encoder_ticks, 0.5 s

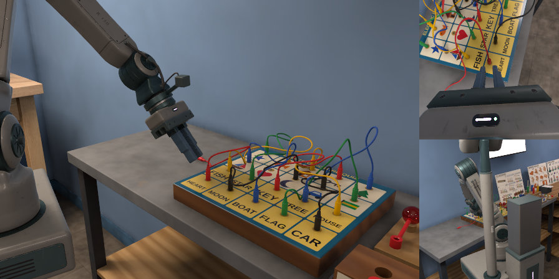R joints -69 23 -76 138 -32 16 85, 450 -101 915, 33 -51 -79, -84 -55 0, 16. Torso joints 437. Base. Camera 96 -759 1222, 48 81 -34, 86 -52 0
1265,2307,1189,3618,1683,2227,3015,16,437,0,0,2048

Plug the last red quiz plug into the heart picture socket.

1246,2014,1198,3453,1778,2592,2807,16,437,0,0,2048
